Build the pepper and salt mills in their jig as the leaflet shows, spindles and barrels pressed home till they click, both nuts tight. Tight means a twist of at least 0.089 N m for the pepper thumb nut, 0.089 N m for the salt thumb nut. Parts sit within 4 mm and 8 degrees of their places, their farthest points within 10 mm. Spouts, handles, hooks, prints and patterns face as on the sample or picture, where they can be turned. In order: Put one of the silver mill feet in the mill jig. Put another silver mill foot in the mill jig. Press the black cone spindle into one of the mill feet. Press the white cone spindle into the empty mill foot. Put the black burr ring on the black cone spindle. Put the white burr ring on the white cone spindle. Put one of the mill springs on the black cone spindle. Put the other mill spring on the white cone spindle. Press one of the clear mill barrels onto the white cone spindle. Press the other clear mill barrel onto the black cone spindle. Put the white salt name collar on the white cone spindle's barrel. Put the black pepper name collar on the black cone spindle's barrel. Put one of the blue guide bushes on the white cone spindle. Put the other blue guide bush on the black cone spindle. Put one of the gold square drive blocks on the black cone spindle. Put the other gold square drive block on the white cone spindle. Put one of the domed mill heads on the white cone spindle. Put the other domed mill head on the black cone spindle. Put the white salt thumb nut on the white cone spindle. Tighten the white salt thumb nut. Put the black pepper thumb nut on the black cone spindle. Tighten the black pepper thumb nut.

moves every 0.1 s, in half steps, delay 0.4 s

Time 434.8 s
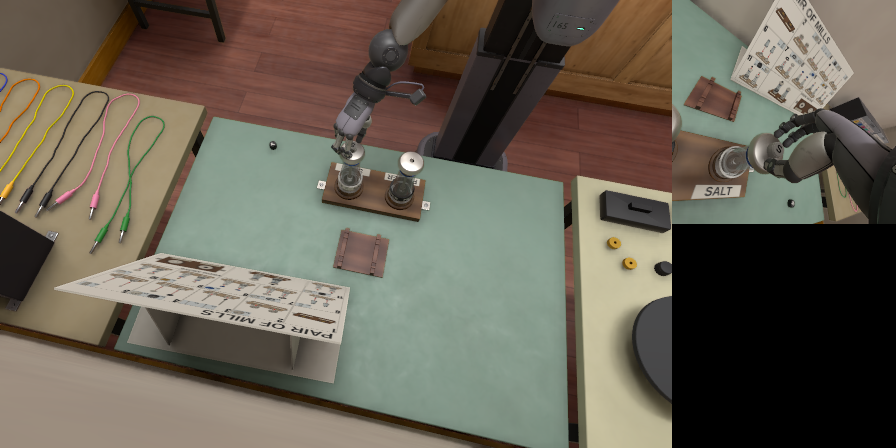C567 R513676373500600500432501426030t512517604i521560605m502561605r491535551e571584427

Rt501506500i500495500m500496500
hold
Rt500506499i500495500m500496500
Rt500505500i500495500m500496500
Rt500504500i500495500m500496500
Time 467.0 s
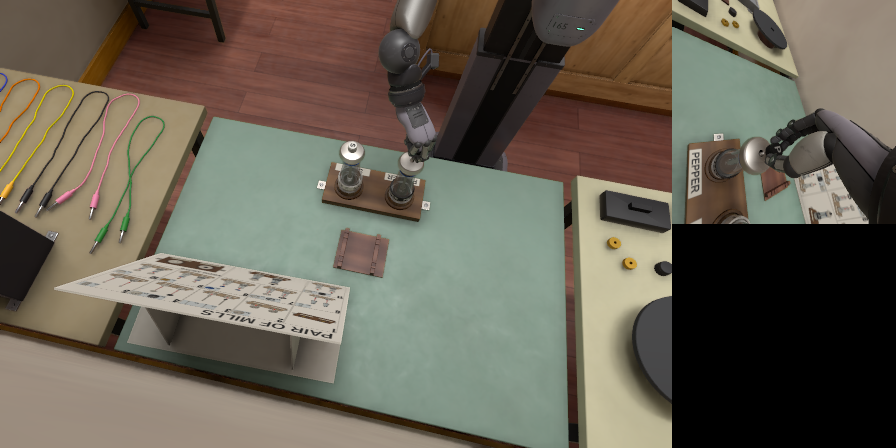C567 R544671367500600500546500411012t513524604i520548606m505549605r492531551e558585441

R504516501
hold
hold
R502500501
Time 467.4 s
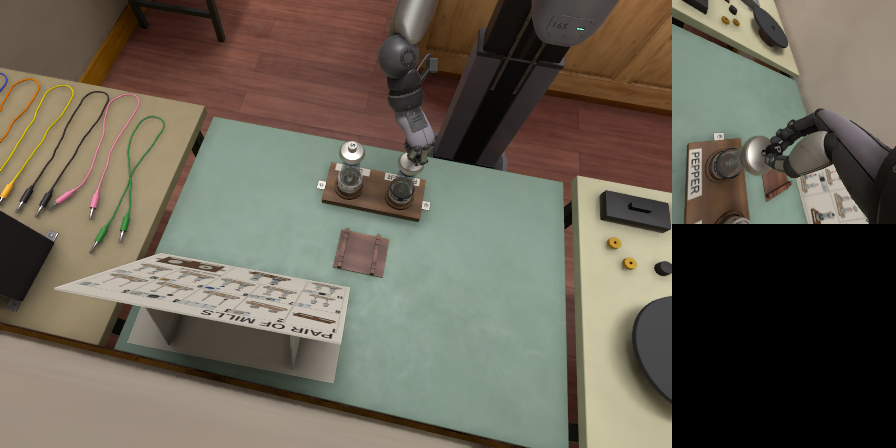C567 R544673366500600500546500411012t513524604i520548606m505549605r492531551e557586440

hold
hold
hold
Rt501509498i499495499m500496499
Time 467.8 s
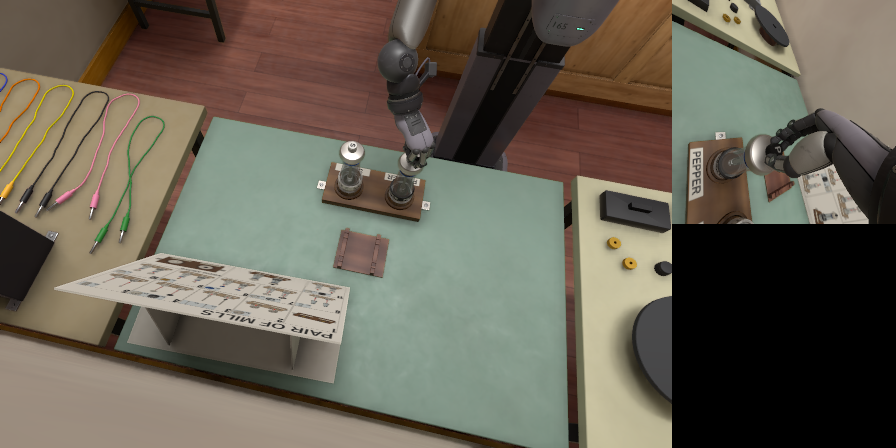C567 R544675366500600500546500411012t513524604i520548606m505549605r492531551e556587439

Rt500503499i500498499m500499499
Rt500499500i500501500m500501500
Rt500498500i500502500m500502500
Rt500497500i500503500m500503500
Rt500496500i500504500m500504500
Rt500493500i499512499m500510500r500501502
Rt500497500i499510499m500508500r500502503
Rt500499500r500502503
Rt500501500i500502500r500501503
Rt500501500r500501502
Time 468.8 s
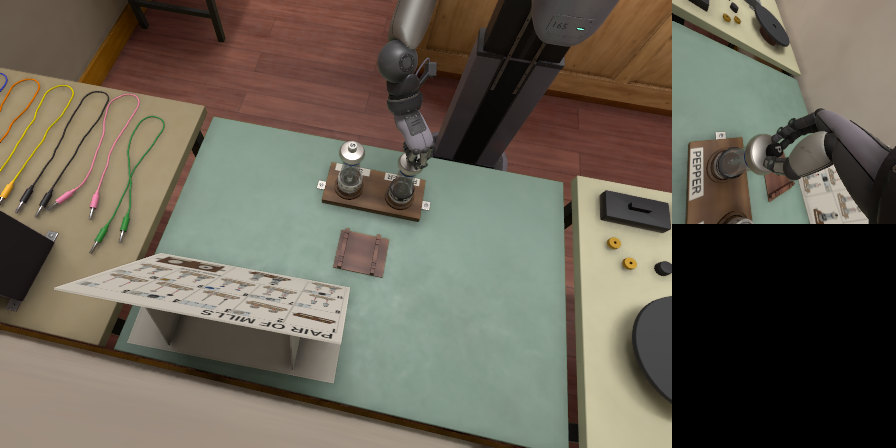C567 R544676366500600500546500411021t512519605i521552606m505553605r492531551e556587439

Rt500501500
hold
hold
R504500499
R507500496
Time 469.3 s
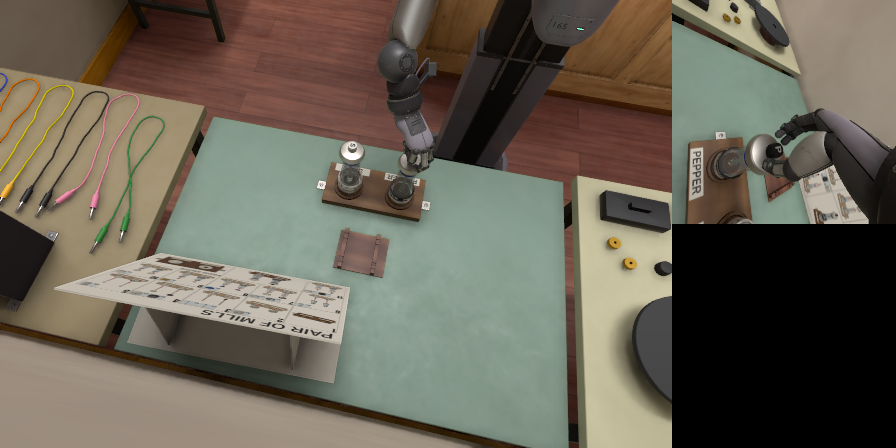C567 R544676366500600500546500411031t513518605i520561606m505560605r492534555e556587439

R512502493
R515504492
R515502492
R517502493
R517500493
R516500490t501503500
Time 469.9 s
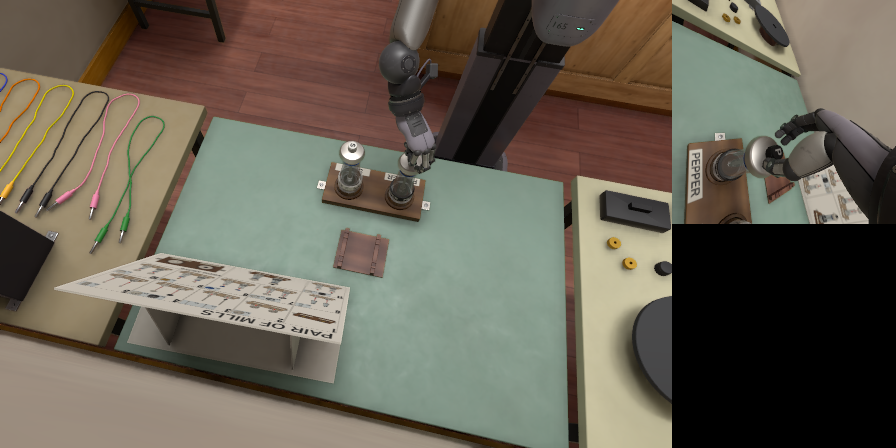C567 R545676365500600500546500411030t513518605i520561606m505560605r492534555e556587439

R512498487t501505500
R511498485t501507499
R508498481t500508499
R501498482t499510499
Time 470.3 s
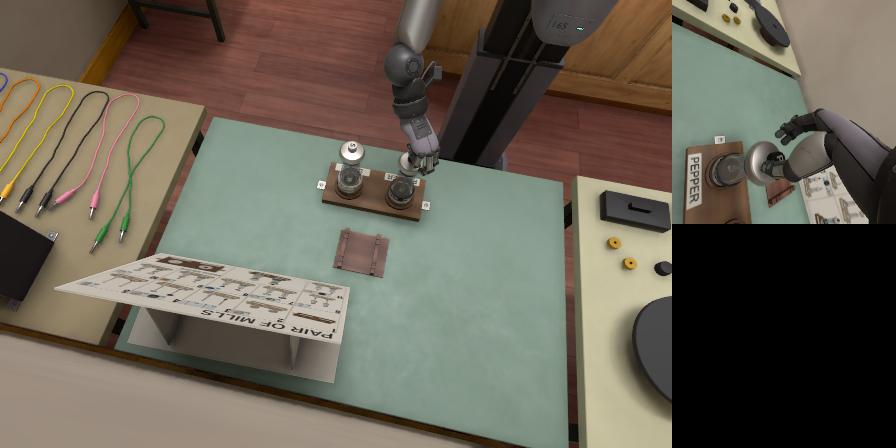C567 R547676365500600500546500411034t512514605i520561606m505560605r492534555e556587438

R498498480t497510499
R491498483t495509498
R485500487t493507498
R482500490t492504499
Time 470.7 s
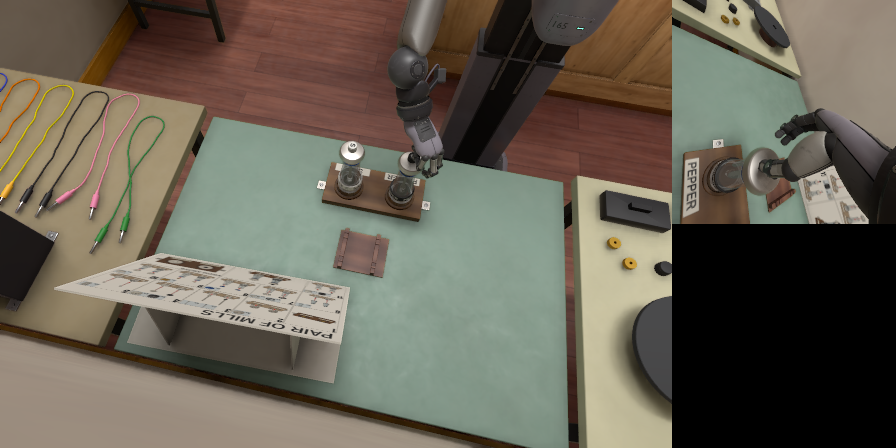C567 R549676363500600500546500411034t516514605i520561606m505560605r492534555e557588437

R482500499t491499500
R484502505t493495501
R486502512t494492501
R489502515t497490502
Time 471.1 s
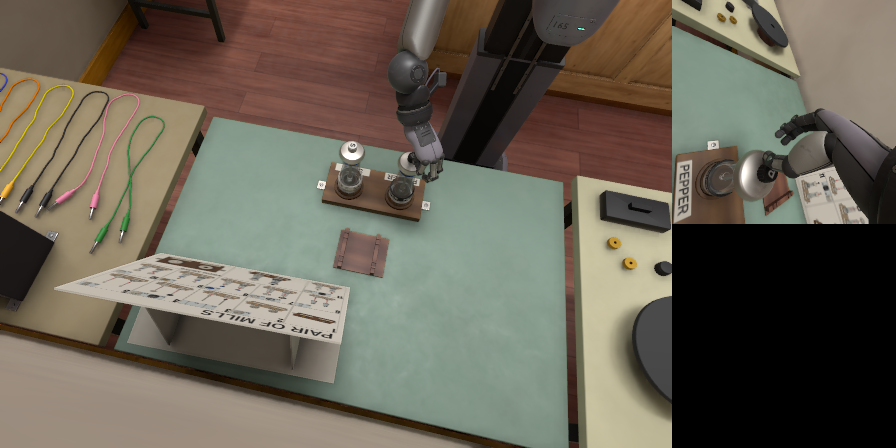C567 R548676360500600500546500411022t517526603i520561606m505560605r492534555e557589435

R494500519t499488502
R502500520t502488502
R509500519t504489501
R514498515t506492501
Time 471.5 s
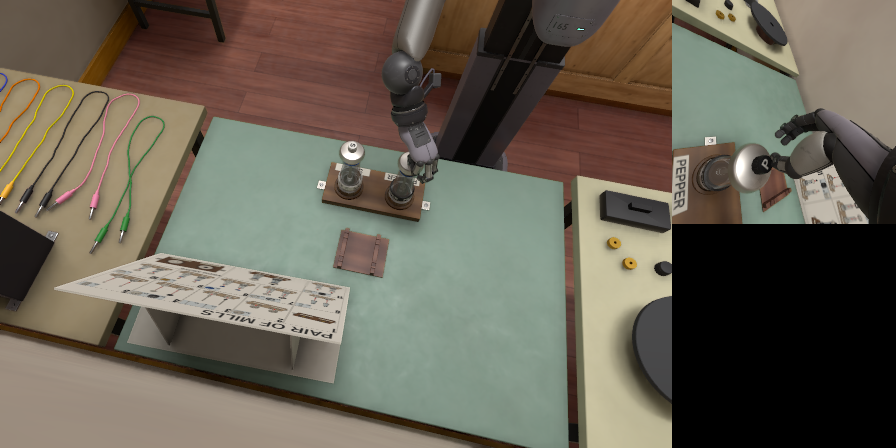C567 R545676360500600500546500411021t508528602i520561606m505560605r492534555e557589435

R517498512t508495501
R518498503t508499501
R519498499t508503501
R515498492t505506500
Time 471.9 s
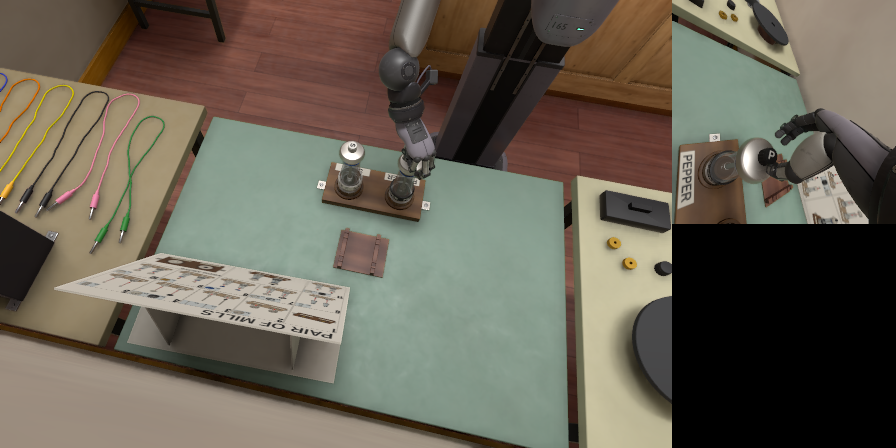C567 R545676363500600500546500411033t506515604i520561606m505560605r492534555e556589437

R512498489t503508500
R507498485t501508499
R501498484t499509499
R497498482t497510499
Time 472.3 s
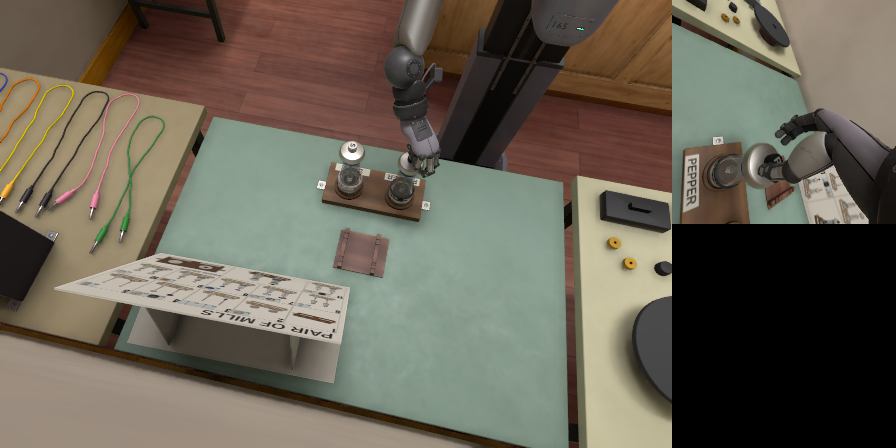C567 R547676364500600500546500411038t514510605i520561606m505560605r492534555e556588437

R492498485t495510499
R486498490t493509499
R481500494t491507499
R500500500500500500500t489505499
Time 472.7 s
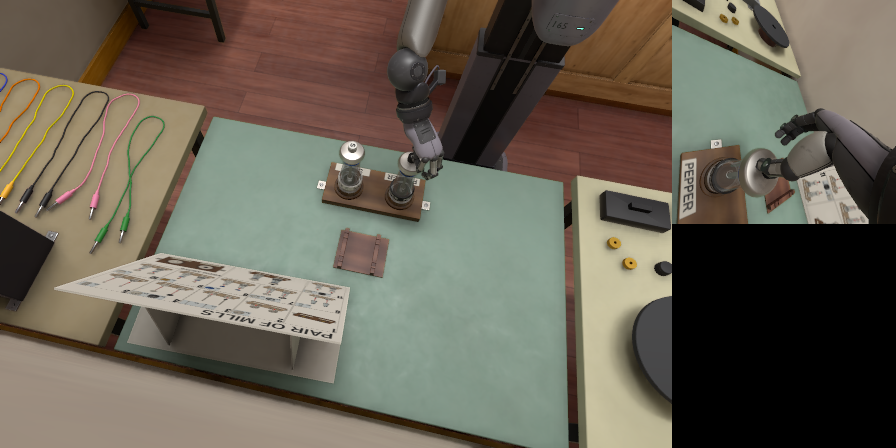C567 R548676362500600500546500411035t519513605i520561606m505560605r492534555e557588436

R506500502t487499499
Rt489495500
Rt492493500
Rt494491501
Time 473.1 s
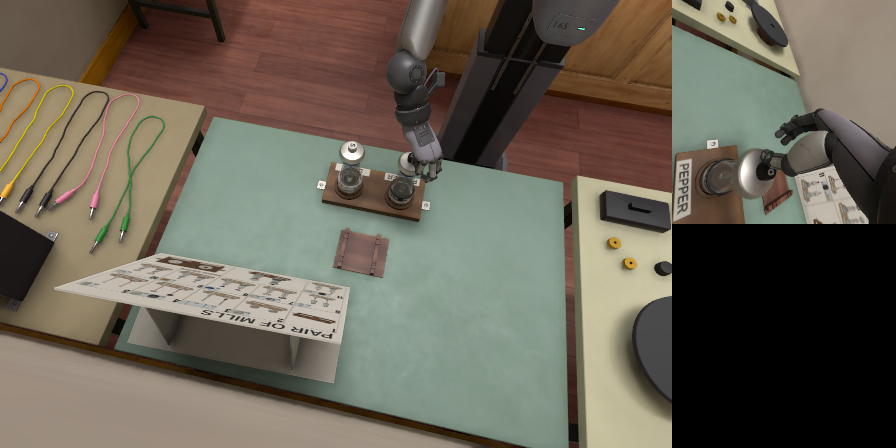C567 R547676360500600500546500411022t520526603i520561606m505560605r492534555e557589435

Rt496490501
Rt497489502
R498500501t498488502
R504500487t499487502
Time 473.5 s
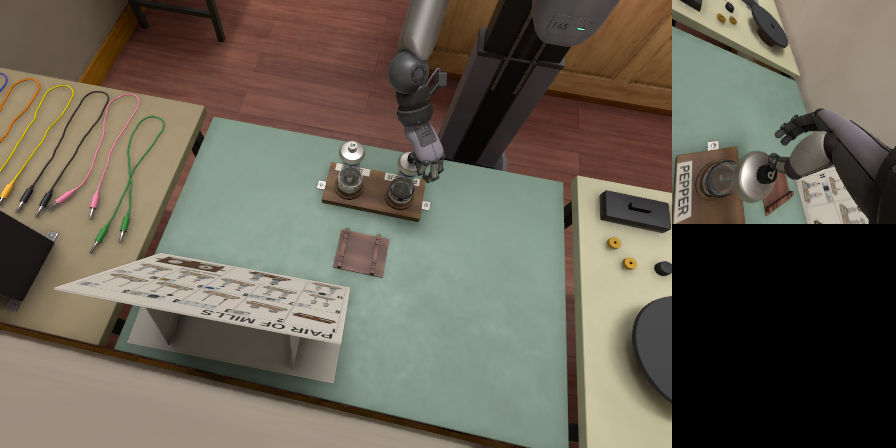C567 R549676360500600500546500411022t510526603i520561606m505560605r492534555e557588435

R508502475t500487501
R497502474t500488501
R482500478t500492500
R469500491t501496500
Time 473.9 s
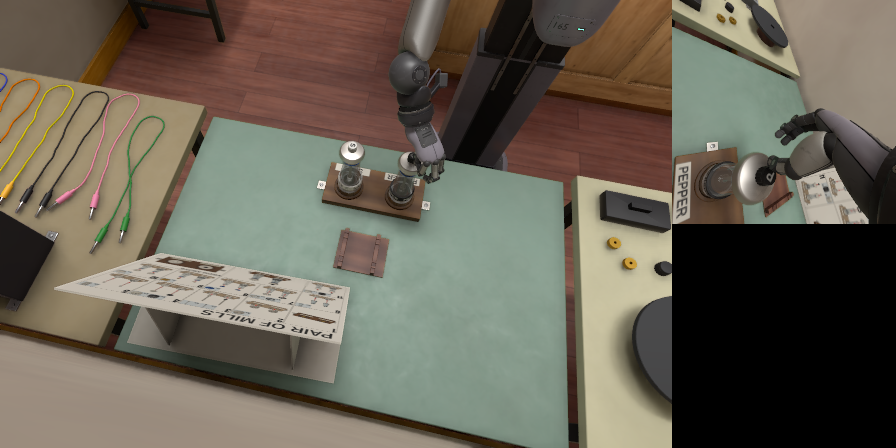C567 R549676360500600500546500411025t509523604i520561606m505560605r492534555e557588435

R464498502t502500500
R466498515t502506500
R470498524t502507500
R478498531
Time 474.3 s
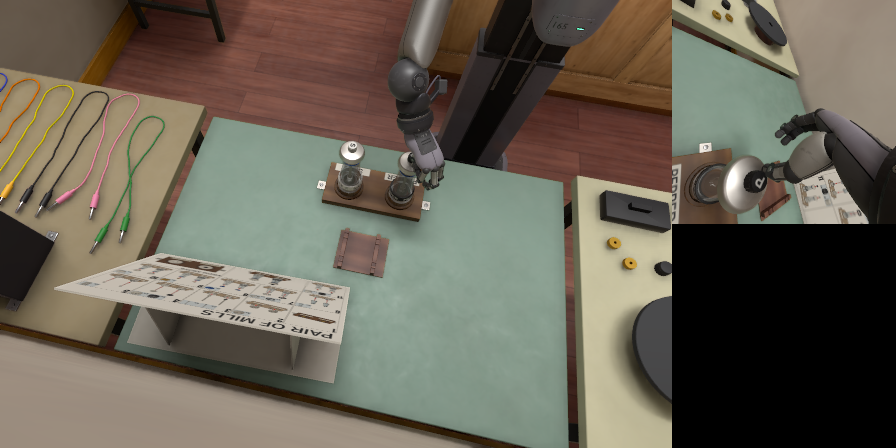C567 R548676356500600500546500411037t510511605i520561606m505560605r492534555e558590432

R486498538
R496498541
R507498540
R519498533
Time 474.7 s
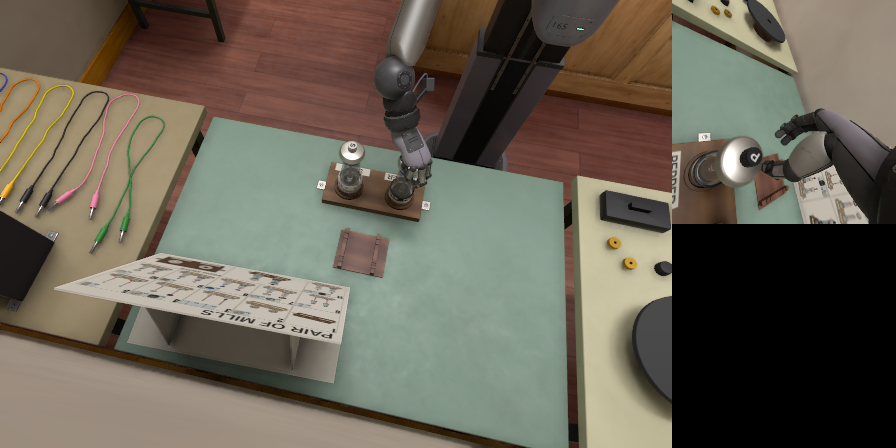C567 R542676358501600500546500411032t512516605i520561606m505560605r492534555e555592433

R526500525
R523500515
hold
hold
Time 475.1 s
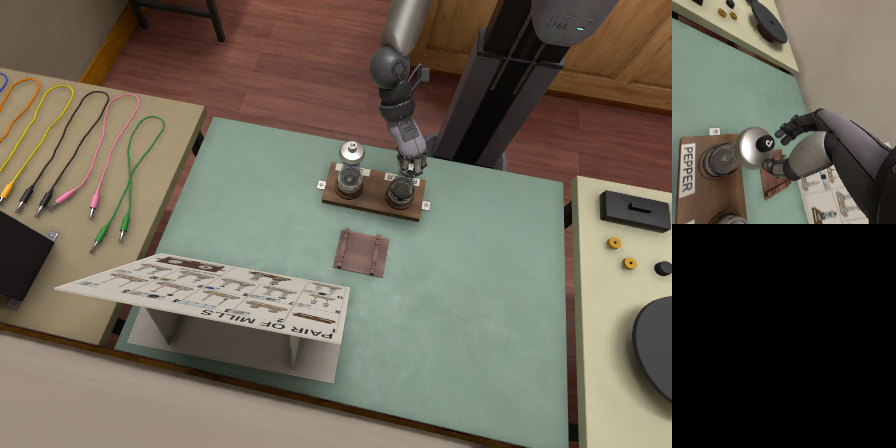C567 R541676364501600500546500411031t512517605i520561606m505560605r492534555e554590437

hold
hold
R505498497
R509498497
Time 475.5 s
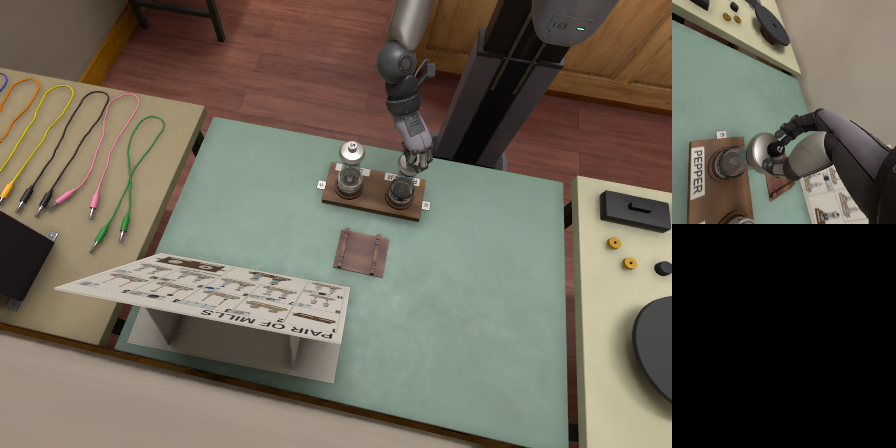C567 R544677367500600500546500411031t512517605i520561606m505560605r492534555e554588440

R512498493
R515498492
R516498490
R516498490
R516498490
R516498490t501503500
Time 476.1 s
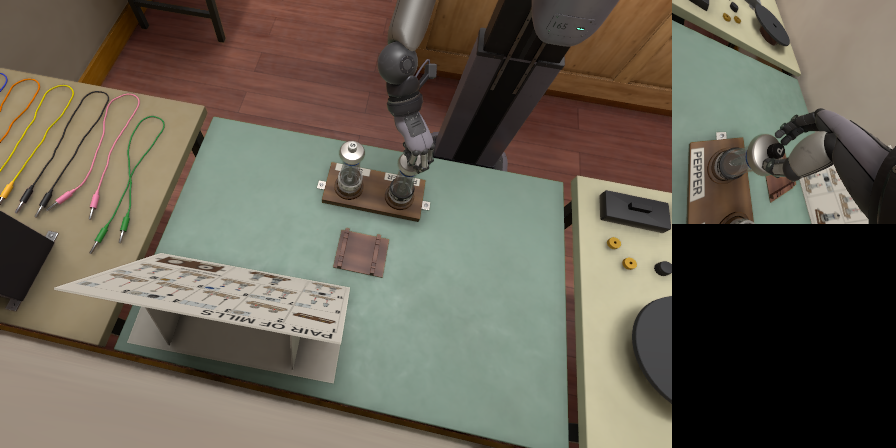C567 R545676366500600500546500411031t512517605i520561606m505560605r492534555e555588440

R514498490t501505499
R512498487
R509498484t500508499
R506498481t499509499
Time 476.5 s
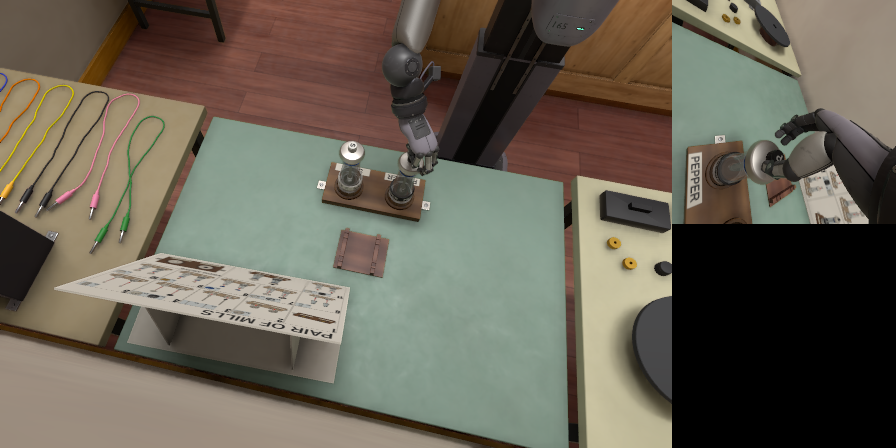C567 R547676365500600500546500411034t512514605i520561606m505560605r492534555e555588439

R500498479t498510499
R495498482t496510498
R488498484t494509498
R483500488
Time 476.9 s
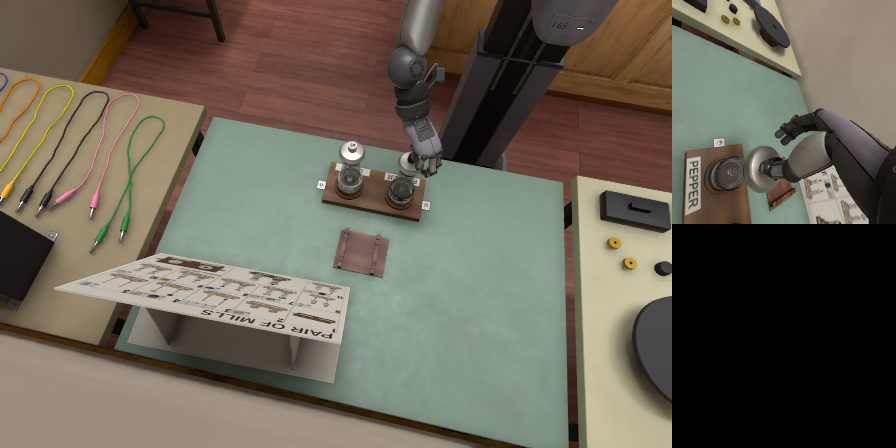C567 R548676364500600501546500411035t515513605i520561606m505560605r492534555e556588438

R481498492t491502499
R483500501t492497500
R485500508t493494501e498502499
R488502513t495491502
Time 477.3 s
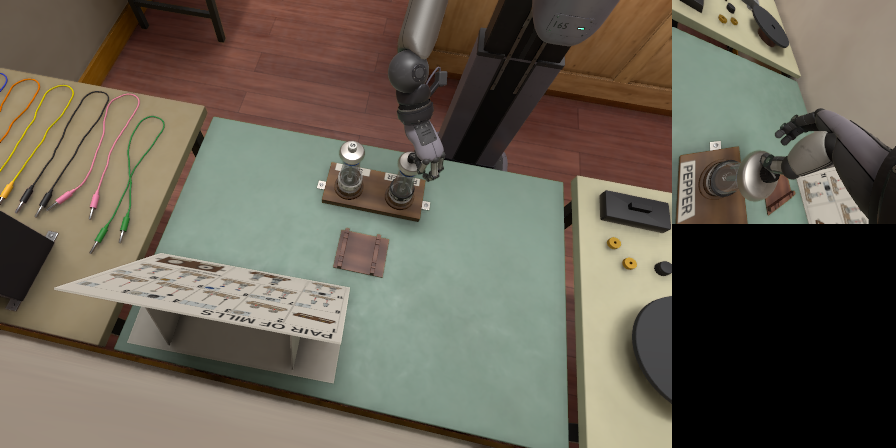C567 R549676361501600501546500411026t518522604i520561606m505560605r492534555e556589436

R493502517t498489502
R499502518t500488503
R504500520t503489502
R509500517t505491502
